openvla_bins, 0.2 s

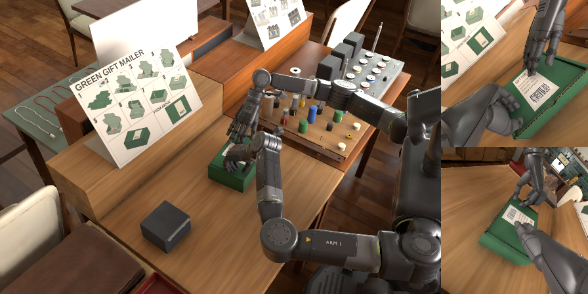R 117 -55 1486, 4 65 76, -54 65 -54, 28, tips 55 104 74, 27 143 97, 15 152 103, -18 146 96, -40 123 85. L 69 74 1334, -1 70 71, 78 45 -44, 18, tips 15 -30 124, 21 -63 125, 4 -63 125, -12 -63 122, -27 -65 109. Base. Camera 1858, 0 -71 -70

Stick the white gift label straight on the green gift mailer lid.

115 141 116 128 128 128 32 128 128 128 128 128 128 125 129 127 128 128 128 128 128 128 128 128 128 128 128 128 48 128 128 128 128 128 128 128 128 128 128 128 128 128 128 128 128 128 128
